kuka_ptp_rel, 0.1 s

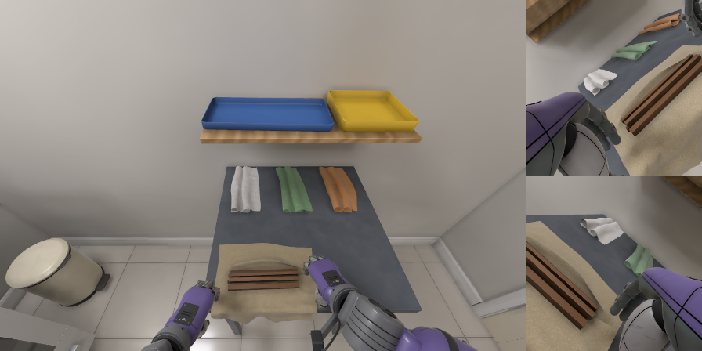R joints 4 43 -40 131 -10 -61 50, 303 -131 59, 9 0 -100, 98 20 9, 55, tips 15 12 124, 21 82 125, 4 83 125, -12 83 122. L joints -10 44 -40 134 -28 -55 57, 251 130 55, 17 -1 -99, -97 19 -17, 38, tips 15 -20 124, 21 -73 125, 4 -74 125, -13 -74 122. Torso joints 495. Base. Head 0 45. Camera 131 0 631, 71 0 -70, 0 -100 0

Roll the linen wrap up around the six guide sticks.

R: PTP_REL {A1 2.42, A2 1.79, A3 -0.86, A4 -0.84, A5 4.26, A6 2.37, A7 -3.02}
R: GRIP(47.8)
L: PTP_REL {A1 3.72, A2 1.95, A3 -0.98, A4 -0.63, A5 5.40, A6 1.45, A7 -3.18}
